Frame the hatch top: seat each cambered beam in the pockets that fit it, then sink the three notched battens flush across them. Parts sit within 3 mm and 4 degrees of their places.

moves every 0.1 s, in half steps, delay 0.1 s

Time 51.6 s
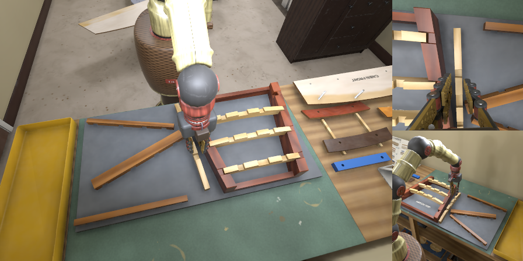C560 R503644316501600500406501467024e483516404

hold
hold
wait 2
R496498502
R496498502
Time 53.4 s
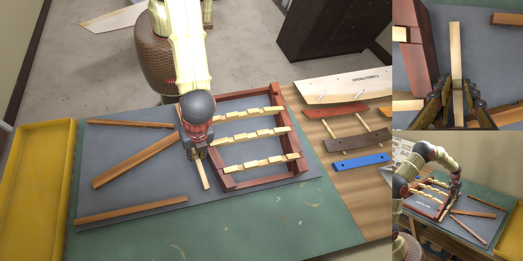C560 R503660316500600499406500467023e484524397

hold
hold
hold
hold
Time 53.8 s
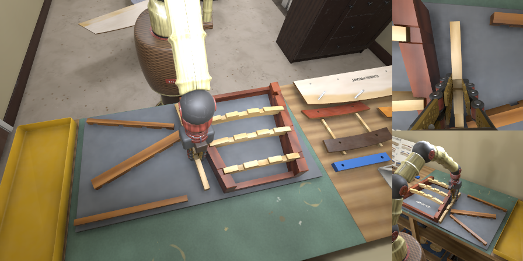C560 R503660316500600499406500467018e484524397

hold
hold
hold
R496480502
R496460502
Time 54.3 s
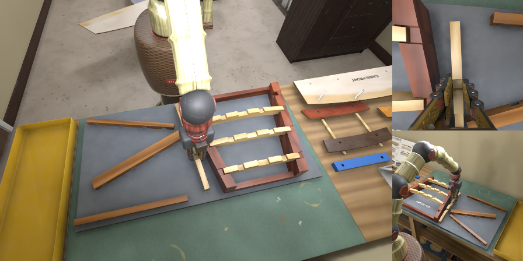C560 R503660316500600499406500467017e484524397

R497432503
R499416507500500500500
R501410508500504500500
R502422514502510499500
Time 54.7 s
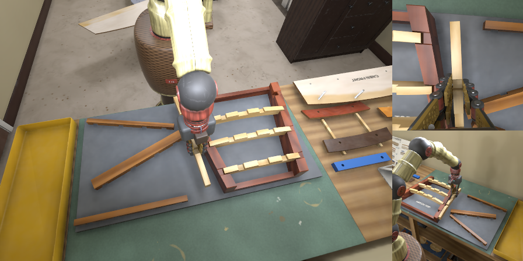C560 R503645316500600498405500467017e483518403

R506448526502520499500
R512474534500528500500
R516490543500534500500
R516494545502536499500
